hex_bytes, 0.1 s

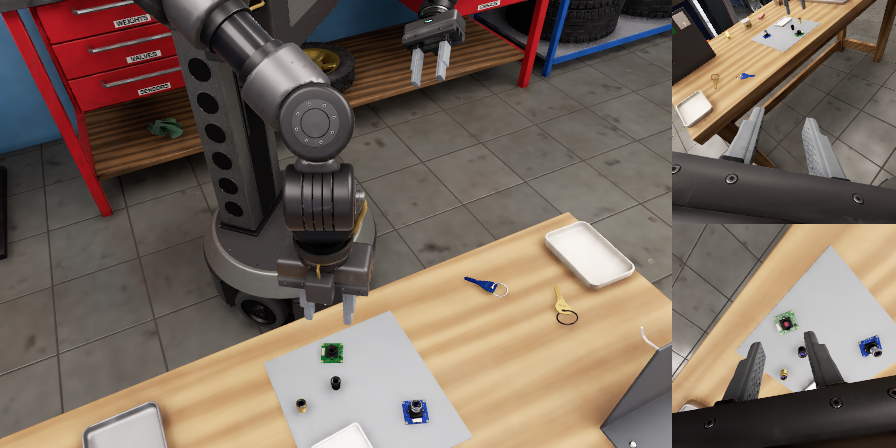R -33 576 411, -1 100 0, 98 1 -17, 42. L 153 498 886, -18 45 -87, -81 43 39, 41. Camera 1393, -3 71 71, 100 4 0

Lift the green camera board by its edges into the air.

7F77FE89A7EE8007939E082288987B86092A6A5A05
